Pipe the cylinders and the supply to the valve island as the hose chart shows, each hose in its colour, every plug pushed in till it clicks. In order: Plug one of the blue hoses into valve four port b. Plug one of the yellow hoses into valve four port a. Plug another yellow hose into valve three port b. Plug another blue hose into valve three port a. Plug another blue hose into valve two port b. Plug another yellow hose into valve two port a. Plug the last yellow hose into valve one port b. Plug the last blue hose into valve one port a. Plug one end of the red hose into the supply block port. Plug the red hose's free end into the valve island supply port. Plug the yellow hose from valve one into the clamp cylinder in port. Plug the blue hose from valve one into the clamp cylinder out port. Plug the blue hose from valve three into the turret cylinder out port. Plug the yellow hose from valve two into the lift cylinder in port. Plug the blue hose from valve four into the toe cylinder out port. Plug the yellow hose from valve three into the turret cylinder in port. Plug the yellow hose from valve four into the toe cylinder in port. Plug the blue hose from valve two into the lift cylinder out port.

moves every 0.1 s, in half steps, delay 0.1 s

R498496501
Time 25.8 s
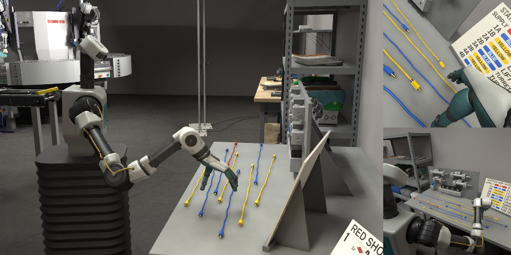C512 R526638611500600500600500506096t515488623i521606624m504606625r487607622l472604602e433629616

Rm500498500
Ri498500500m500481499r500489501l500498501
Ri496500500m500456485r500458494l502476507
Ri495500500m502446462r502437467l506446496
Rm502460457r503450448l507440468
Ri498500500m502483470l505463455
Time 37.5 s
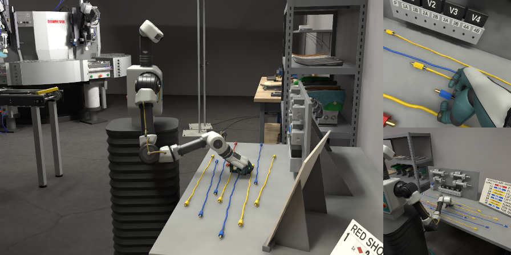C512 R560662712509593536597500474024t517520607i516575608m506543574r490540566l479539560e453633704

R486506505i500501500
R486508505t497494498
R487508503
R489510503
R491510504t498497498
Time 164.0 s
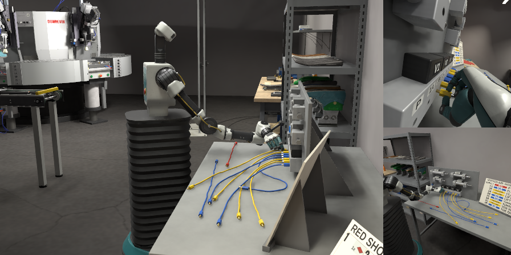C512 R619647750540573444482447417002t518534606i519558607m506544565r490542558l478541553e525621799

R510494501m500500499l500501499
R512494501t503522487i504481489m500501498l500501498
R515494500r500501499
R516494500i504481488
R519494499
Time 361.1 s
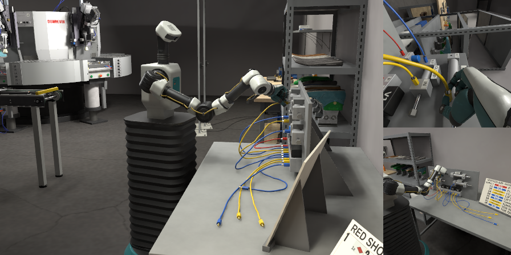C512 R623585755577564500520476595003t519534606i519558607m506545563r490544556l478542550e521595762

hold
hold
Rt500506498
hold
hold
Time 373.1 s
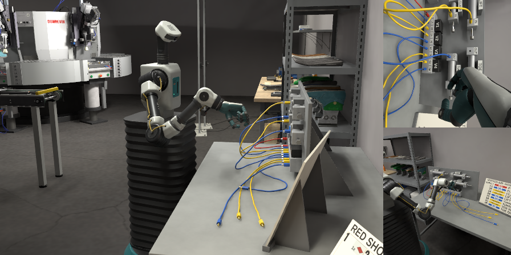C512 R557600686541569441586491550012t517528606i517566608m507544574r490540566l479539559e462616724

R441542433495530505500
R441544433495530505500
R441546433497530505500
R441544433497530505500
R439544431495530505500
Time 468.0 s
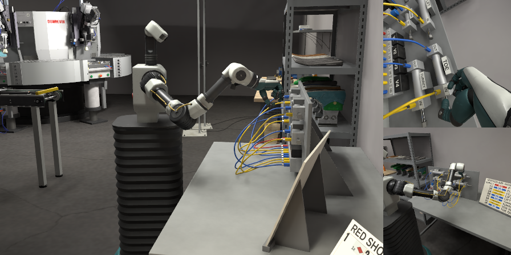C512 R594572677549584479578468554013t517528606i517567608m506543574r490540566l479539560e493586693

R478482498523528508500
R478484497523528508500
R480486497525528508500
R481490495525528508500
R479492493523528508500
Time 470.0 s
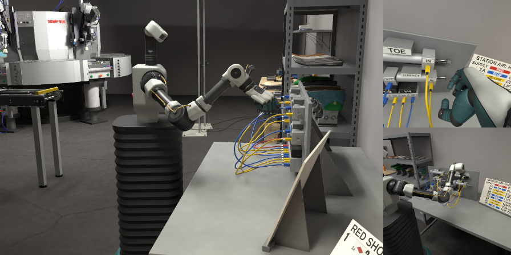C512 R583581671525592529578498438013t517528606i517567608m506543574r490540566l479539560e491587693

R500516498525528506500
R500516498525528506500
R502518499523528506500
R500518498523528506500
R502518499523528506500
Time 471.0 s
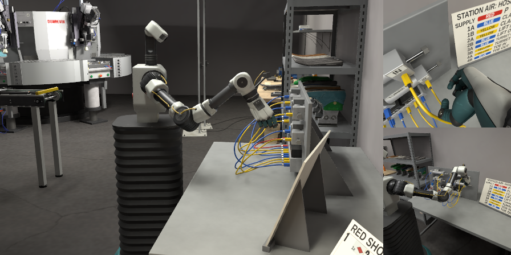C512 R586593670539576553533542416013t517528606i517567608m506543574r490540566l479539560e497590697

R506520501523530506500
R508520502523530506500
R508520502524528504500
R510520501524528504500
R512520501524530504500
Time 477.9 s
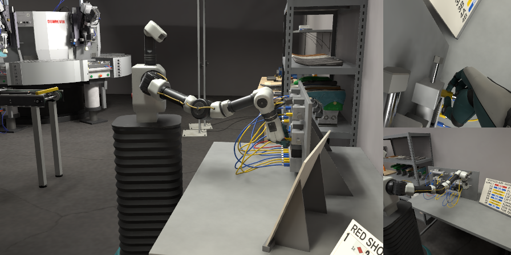C512 R607611674563556554486576437002t514534606i518558609m507545563r490542556l478542551e517584714

R497498503500500500500t500495501i500504500
Rt500492500i499510499m500499503r500499502l500499501
R497494505t502491500i499508499m500499506r500497503l501498505
Rt502496500i499504499r500499506l500499504
R495494503t502501500m500500506r500499504l501498504
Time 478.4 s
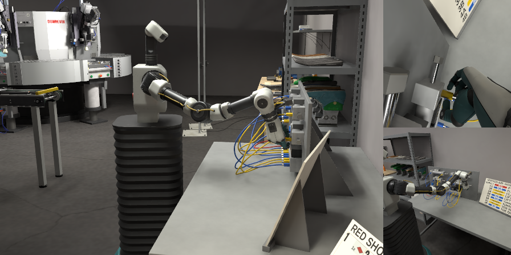C512 R607612674563556554486576437015t515526606i517567608m507544566r490541558l478540552e516586713

R494494500m500500505r500500503l500499504
R481486493498496500500t501502500m500499505r500500502l501499504
R467474485494492499500r500500502
R459466475490488499500r500500502
R460460469490484499500r500500502
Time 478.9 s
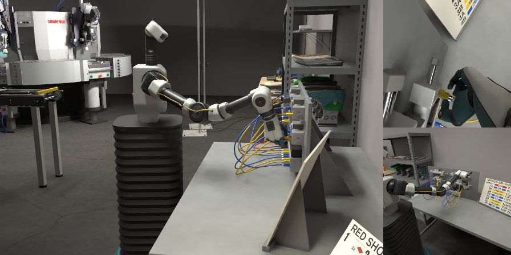C512 R603609673562557555488575435013t517527606i517567608m507543574r490540563l479539559e513587710

R463450460488478499500r500500502
R463442451484474498500
R454446447480472499500
R441456448480470499500
R425468454480470499500
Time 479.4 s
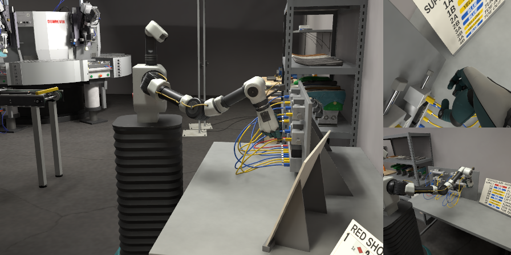C512 R593598661551564558503566425013t517527606i517567608m507543574r490540566l479539559e510580704

R413478459478470498500
R410480465480470499500
R412478465482472499500
R424474466486476498500
R439474470488482499500
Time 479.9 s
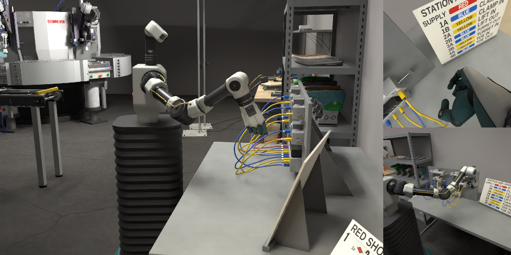C512 R570592648534575556527550418013t517527606i517567608m507543574r490540566l479539559e487579687

R465480485
R486492497
hold
hold
R497496503
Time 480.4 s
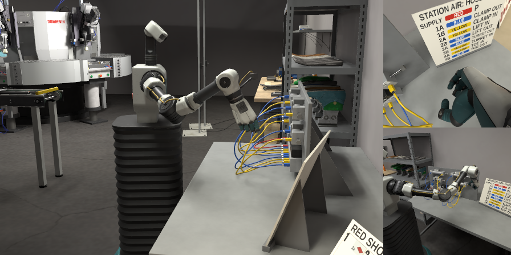C512 R564589644531577556532547417013t517527606i517567608m507543574r490540566l479539559e483577685

hold
hold
hold
hold
hold
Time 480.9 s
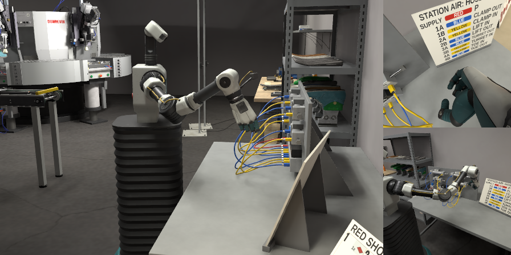C512 R563589644531577556532547417013t517527606i517567608m507543574r490540566l479539559e482577685

hold
hold
hold
hold
hold
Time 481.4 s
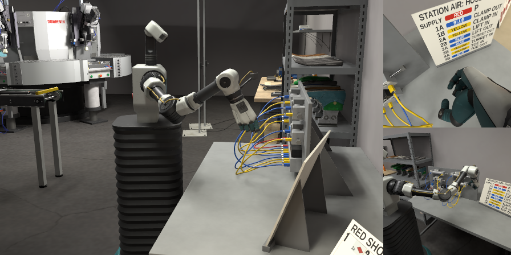C512 R563589644531577556532547417013t517527606i517567608m507543574r490540566l479539559e482577685

done
